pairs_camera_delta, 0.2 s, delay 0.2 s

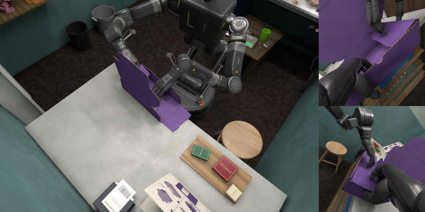R -135 -187 1110, 10 65 76, 63 55 -55, 42, tips 15 18 124, 21 75 125, 4 74 126, -12 76 122, -28 78 109. L 7 -78 1129, -10 55 83, 83 -41 37, 86, tips 16 -1 126, 21 -100 125, 4 -104 124, -13 -96 122, -27 -95 107. Base. Camera 1804, 2 -50 -86

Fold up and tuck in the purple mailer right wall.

R: position x=-2 y=+4 z=+10 rotation rx=+0.8 ry=-0.1 rz=+0.2 grip=+3 thumb thumb_x=+1 thumb_y=+0 thumb_z=+0 index index_x=+0 index_y=+1 index_z=+0 middle middle_x=+0 middle_y=+3 middle_z=+0 ring ring_x=+0 ring_y=+2 ring_z=+0 little little_x=+0 little_y=+1 little_z=+0 | L: position x=+2 y=+7 z=+13 rotation rx=+1.8 ry=+2.3 rz=-1.1 grip=-1 thumb thumb_x=-1 thumb_y=+3 thumb_z=-1 index index_x=+0 index_y=+4 index_z=+1 middle middle_x=+0 middle_y=+4 middle_z=+2 ring ring_x=+0 ring_y=+1 ring_z=+0 little little_x=+0 little_y=+0 little_z=+0 | base forward=+0 left=+0 turn_left=+0.0
